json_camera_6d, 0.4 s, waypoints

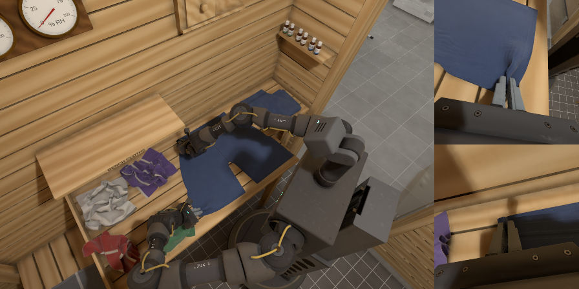R -203 -14 1388, -50 -17 85, 77 -52 35, 6. L -88 322 1179, 52 6 85, 60 68 -41, 6. Base. Camera 1189, 2 -53 -85
{"right": {"position": [-0.203, -0.014, 1.388], "rotation": [-0.388, -0.835, -0.390, 0.774, -0.525, 0.353], "gripper": 0.006}, "left": {"position": [-0.088, 0.322, 1.179], "rotation": [0.604, -0.728, -0.324, 0.601, 0.683, -0.414], "gripper": 0.006}, "base": [0.000, 0.000, 0.000]}

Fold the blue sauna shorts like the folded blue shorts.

{"right": {"position": [-0.201, -0.015, 1.391], "rotation": [-0.389, -0.835, -0.389, 0.776, -0.524, 0.350], "gripper": 0.007}, "left": {"position": [-0.089, 0.322, 1.182], "rotation": [0.606, -0.729, -0.319, 0.602, 0.682, -0.415], "gripper": 0.007}, "base": [0.000, 0.000, -0.001]}
